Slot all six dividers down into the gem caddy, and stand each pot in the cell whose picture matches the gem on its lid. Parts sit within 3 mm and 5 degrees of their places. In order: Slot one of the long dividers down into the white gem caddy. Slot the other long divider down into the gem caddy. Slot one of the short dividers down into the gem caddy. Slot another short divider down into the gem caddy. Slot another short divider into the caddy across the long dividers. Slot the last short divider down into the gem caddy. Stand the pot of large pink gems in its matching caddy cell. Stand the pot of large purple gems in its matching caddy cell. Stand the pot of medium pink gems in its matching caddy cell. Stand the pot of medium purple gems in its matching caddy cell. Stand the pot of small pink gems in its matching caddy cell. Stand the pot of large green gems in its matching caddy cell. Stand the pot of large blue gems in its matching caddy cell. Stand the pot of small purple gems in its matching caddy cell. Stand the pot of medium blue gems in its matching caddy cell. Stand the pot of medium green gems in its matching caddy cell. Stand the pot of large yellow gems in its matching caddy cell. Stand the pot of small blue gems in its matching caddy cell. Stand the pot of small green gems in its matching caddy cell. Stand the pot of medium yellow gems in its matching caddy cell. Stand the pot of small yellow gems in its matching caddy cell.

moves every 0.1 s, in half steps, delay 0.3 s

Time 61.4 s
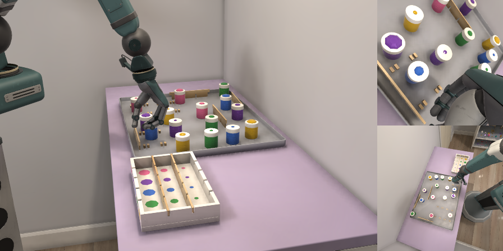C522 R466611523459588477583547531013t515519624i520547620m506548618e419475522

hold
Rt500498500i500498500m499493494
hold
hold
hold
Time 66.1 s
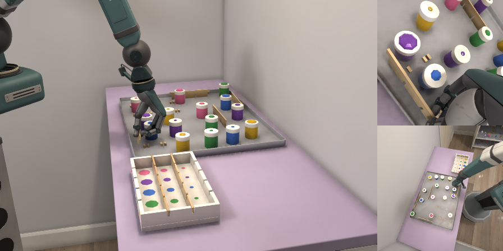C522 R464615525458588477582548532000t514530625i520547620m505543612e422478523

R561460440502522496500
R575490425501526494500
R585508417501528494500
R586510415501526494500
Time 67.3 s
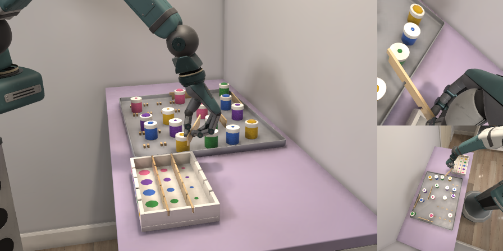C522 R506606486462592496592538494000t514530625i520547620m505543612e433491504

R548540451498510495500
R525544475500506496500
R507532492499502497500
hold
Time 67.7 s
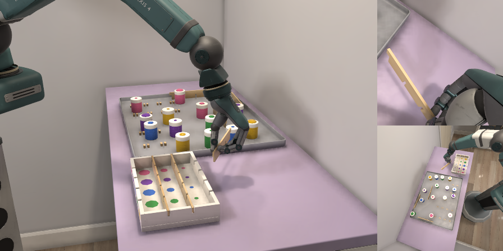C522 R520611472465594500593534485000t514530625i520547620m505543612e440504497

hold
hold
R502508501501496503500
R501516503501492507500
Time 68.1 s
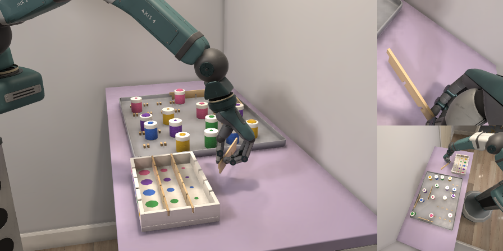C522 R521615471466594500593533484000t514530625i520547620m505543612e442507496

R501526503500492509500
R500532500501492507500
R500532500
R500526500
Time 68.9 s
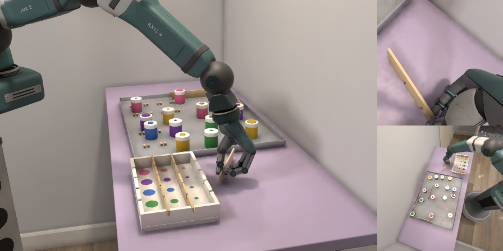C522 R521624471461592498592539490000t514530625i520547620m505543612e445515495

hold
hold
R500502500t502496500i500498499m500500501
Rt504495500i500498500m500500501
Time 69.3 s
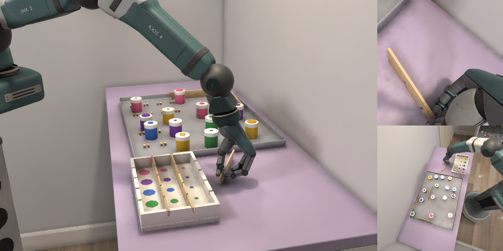C522 R521624471461592498592539490000t514530625i520547620m505543612e445515495

Rt505495500m500500499
Rt503495500i500498499m500500499
Rt499494500i500499499
Rt497494500
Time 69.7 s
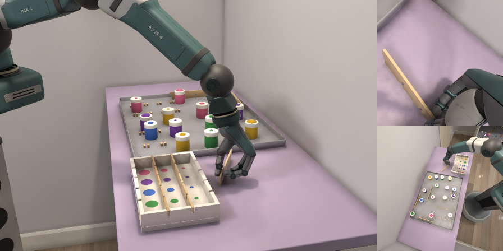C522 R521625471461592498592539490003t518526625i520545620m505543612e445516495

Rt496494500i500501501
hold
hold
hold
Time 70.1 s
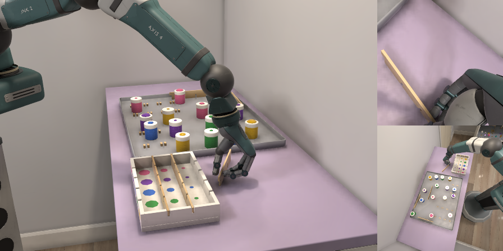C522 R521625471461592498592539490009t516519625i520544619m505543611e445516495

R503492499t500502499
R504482500
R504464502
R504450509501502498500
R511450534500504491500
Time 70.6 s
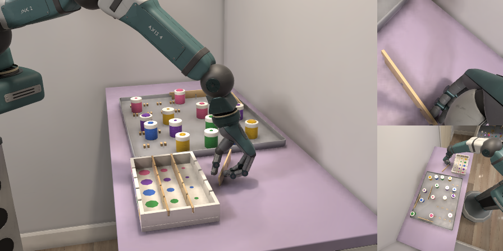C522 R521624471461592498592539490011t515518625i520545620m505543611e445515496

R518462558500506484500
R518476558500506484500
R514484542502506488500
R508492523
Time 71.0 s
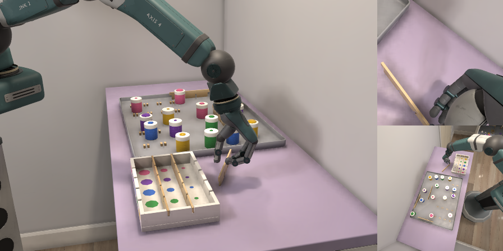C522 R523615476465594498593535488010t515520624i520545620m505543611e443507499

hold
hold
hold
Rt500498500m500499500
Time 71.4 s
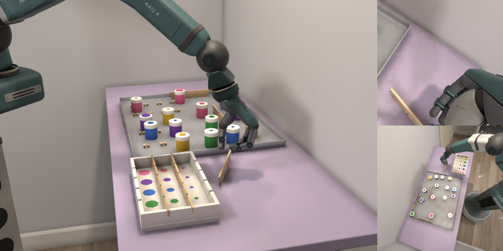C522 R526612483472596500595528485010t515520624i520545620m505543611e442504502

hold
Rt500498500
Rm500499500
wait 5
R497516501498496499500
R495532502498494499500
R494544503497494501500
R496542503
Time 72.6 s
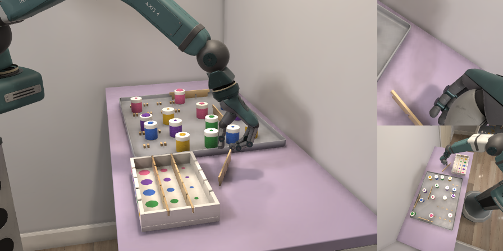C522 R526612483472596500595528485011t515518624i520545620m505541612e442505502

R497536501500498500500
R499528502
R496522503
R495514502
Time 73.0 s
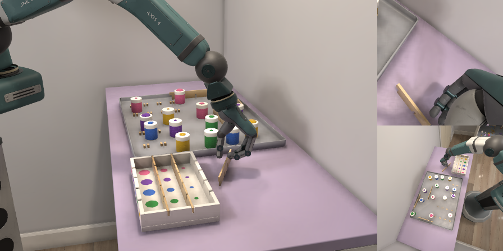C522 R525620484471596498595528488011t515518624i520545620m505541612e444509502

R495508502
hold
hold
hold
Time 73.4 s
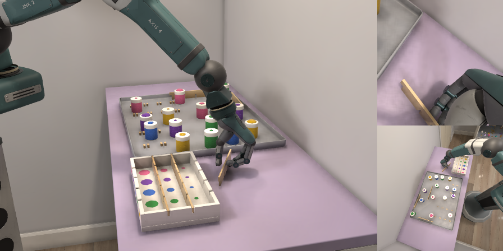C522 R524624484472596498595528488011t515518624i520545620m505541612e445510502

Rt497502501
hold
hold
Rt499503500
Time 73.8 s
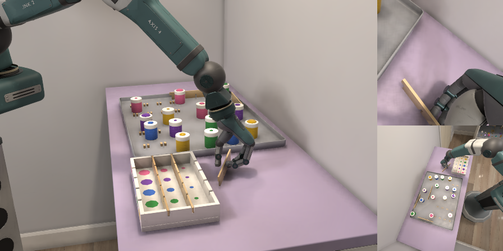C522 R524625484472596498595528488011t515518624i520545620m505541612e445510502

Rt500504500
Rt500504500
Rt501504500
Rt501504500
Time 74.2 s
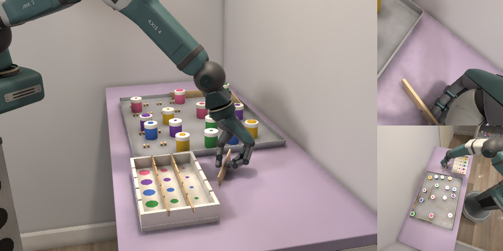C522 R524625484472596498595528488007t512521625i520545620m505541612e445510502

Rt501504500
Rt501504500
Rt501504500
Rt501504500
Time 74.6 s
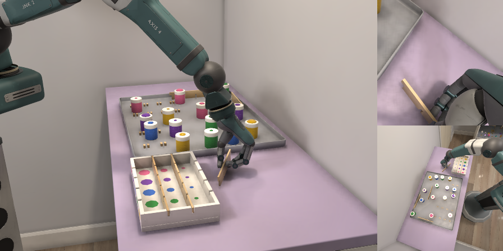C522 R524625484472596498595528488003t513526625i520545620m505541612e445510502

Rt500504500
Rm500500501
Ri500501500m500499501
Rm500499500
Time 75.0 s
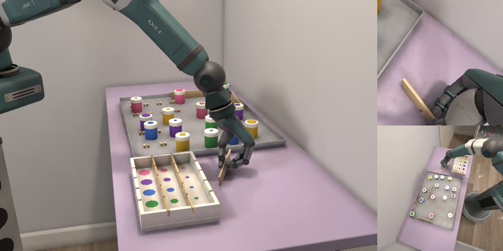C522 R524625484472596498595528488001t513528626i520545620m505542612e445510502

Rm500498499
R500498500
R500482500
R501462498501502498500
R502456496503512495500
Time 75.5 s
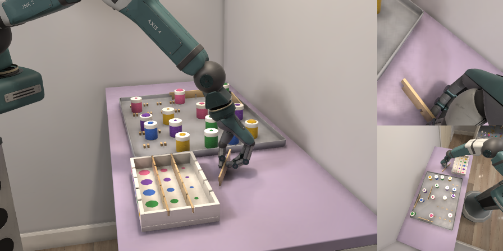C522 R524625484472596498595528488001t513528626i520546620m505542613e445510502

R500466496507524492500
R503478495509530489500
R501486494509532487500
R501490494510534485500
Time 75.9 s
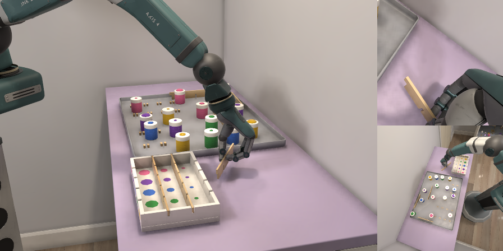C522 R524618484474597501595526484001t513528626i520546620m505542613e442505502

R501492494512534486500
R501492494512534486500
R501492494512532486500
R501494494513532484500
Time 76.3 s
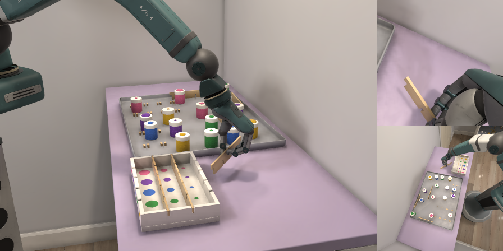C522 R525615483485598513591519463001t513528626i520546620m505542613e440502501

R500494496513532484500
R500492496513532484500
R498492495513530484500
R498494495516530484500
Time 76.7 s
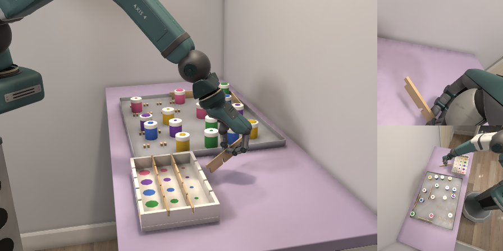C522 R526614482499597524582514445001t513528626i520546620m505542613e438499501

R498494495516530484500
R500494496516530484500
R498496495515526485500
R499496497513522489500
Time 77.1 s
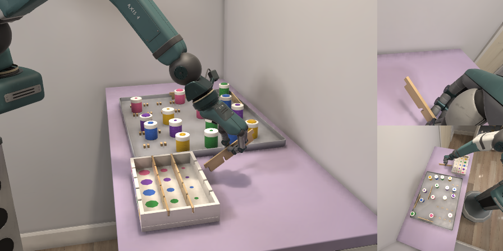C522 R527612482516593532570513429001t513528626i520547620m505542613e437497500

R499498497509516491500
hold
R498500499501502498500
hold
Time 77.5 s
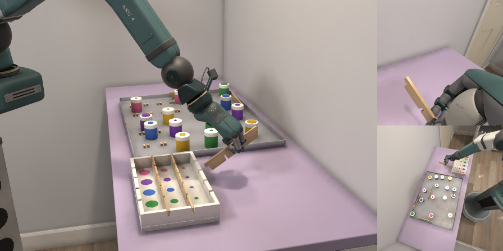C522 R527611481531587538558514420001t513528626i520547620m505542613e436496500

hold
R499516502500500496500
R501530503499502493500
R512540507500500496500
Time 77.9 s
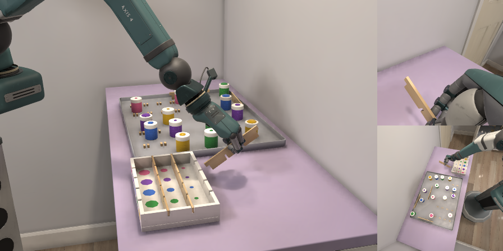C522 R527611481533587538556514419001t513528626i520547620m505542613e436496500

R523536508499498497500
R525536509
R519532506500498500500
R514528503500498500500
